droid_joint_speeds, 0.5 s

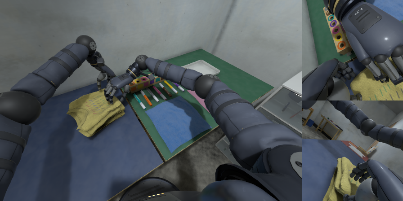R joints 73 20 -75 64 135 -74 -82, 533 28 102, -18 42 -89, -36 81 46, 43, tips 15 17 125, 21 76 125, 4 75 125, -12 76 122, -28 78 109. L joints 83 9 -73 48 79 -89 -29, 642 76 102, -19 41 -89, -35 82 46, 43, tips 15 -18 124, 21 -76 125, 4 -76 125, -12 -76 121, -27 -78 109. Torso joints 582. Base. Camera 125 -23 531, 63 -19 -76, -29 -96 0

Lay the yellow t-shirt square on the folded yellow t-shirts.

[0.12, 0.02, -0.03, 0.08, -0.07, 0.00, 0.15, 0.55, 0.000, 0.000, 0.000, 0.000, 0.000, 0.000, 0.000, 0.000, 0.000, 0.000, 0.000, 0.000, 0.000, 0.000, 0.000, 0.05, 0.08, 0.00, 0.11, 0.11, 0.06, 0.04, 0.55, 0.000, 0.000, 0.000, 0.000, 0.000, 0.000, 0.000, 0.000, 0.000, 0.000, 0.000, 0.000, 0.000, 0.000, 0.000, 0.000, 0.000, 0.000, 0.000]
